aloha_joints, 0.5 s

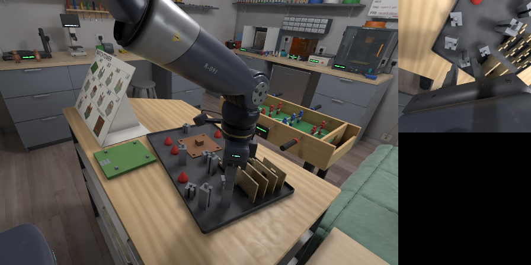R joints 4 38 80 0 61 42, 544 -32 92, 0 0 -100, 72 70 0, 35. Torso joints 444. Base. Camera 238 -267 429, 56 66 -50, 78 -62 6
[0.065, 0.672, 1.397, -0.003, 1.073, 0.736, 0.32, 0.444, 0.000, 0.000, 0.000]

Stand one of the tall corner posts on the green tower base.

[0.065, 0.731, 1.429, -0.003, 0.980, 0.736, 0.32, 0.444, 0.000, 0.000, 0.000]
